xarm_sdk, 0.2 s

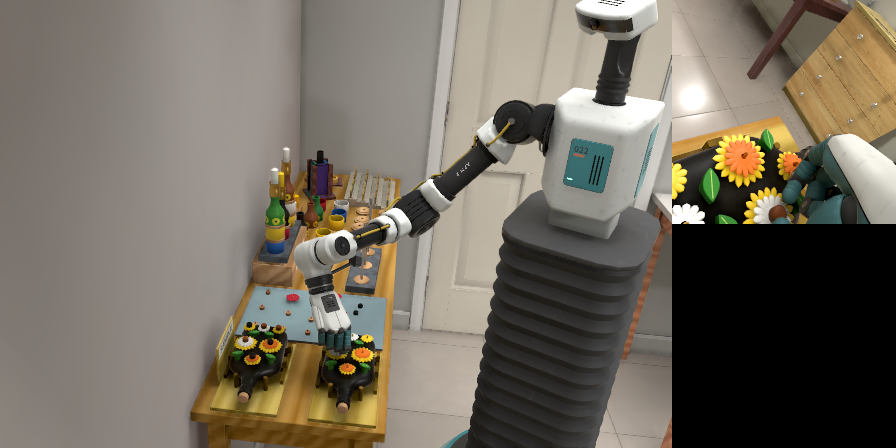R 456 -383 79, 0 0 -100, 50 86 0, 5, tips 17 32 106, 18 61 108, 6 44 73, -10 40 64, -21 40 58. Base. Camera 1440 233 977, -75 -48 -45, -55 83 4
arm.set_servo_cartesian([456.1, -383.0, 78.7, 180.0, 0.1, 149.8])
arm.set_gripper_position(44)
arm.move_thumb(17.3, 32.3, 106.3)
arm.move_index(18.0, 60.9, 108.1)
arm.move_middle(6.3, 43.7, 73.0)
arm.move_ring(-10.0, 39.9, 64.5)
arm.move_little(-21.4, 39.6, 58.1)
base.move(0.0, 0.0, 0.0)

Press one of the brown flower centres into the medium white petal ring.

arm.set_servo_cartesian([456.3, -383.2, 84.6, 180.0, 0.1, 149.9])
arm.set_gripper_position(7)
arm.move_thumb(17.8, 35.2, 106.3)
arm.move_index(18.6, 56.0, 108.1)
arm.move_middle(6.3, 44.0, 74.5)
arm.move_ring(-10.1, 39.8, 66.1)
arm.move_little(-20.8, 39.3, 59.3)
base.move(-0.1, 0.0, 0.0)
